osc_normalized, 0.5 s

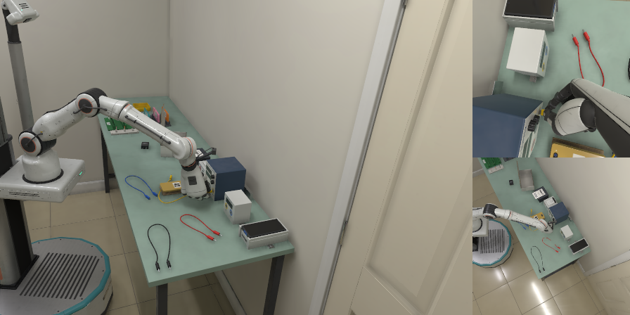R 809 -26 62, 18 79 -59, 17 -62 -77, 0, tips 35 76 168, 32 97 182, 9 62 105, -14 57 94, -30 55 84. Base. Camera 886 -1509 962, 3 90 -44, 100 1 9

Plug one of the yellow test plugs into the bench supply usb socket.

[0.012, 0.025, 0.000, 0.000, 0.000, 0.000, 1.00, 0.000, 0.000, 0.000, 0.000, 0.000, 0.000, 0.000, 0.000, 0.000, 0.000, 0.000, 0.000, 0.000, 0.000, 0.000, 0.000, 0.000, 0.000]
